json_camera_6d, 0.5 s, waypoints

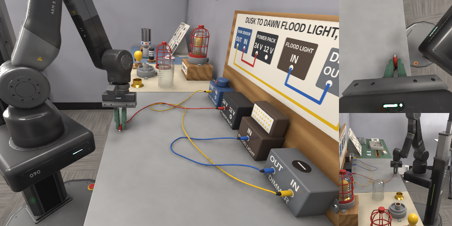R -175 45 701, -4 96 29, -100 -2 -7, 10. Base. Camera 1178, 5 -88 -48
{"arm": {"position": [-0.175, 0.045, 0.701], "rotation": [0.059, 0.290, -0.955, -0.997, -0.022, -0.068], "gripper": 0.010}, "base": [0.000, 0.000, 0.000]}

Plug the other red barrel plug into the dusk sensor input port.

{"arm": {"position": [-0.139, -0.013, 0.697], "rotation": [0.208, 0.289, -0.935, -0.978, 0.055, -0.201], "gripper": 0.000}, "base": [0.000, 0.000, 0.000]}
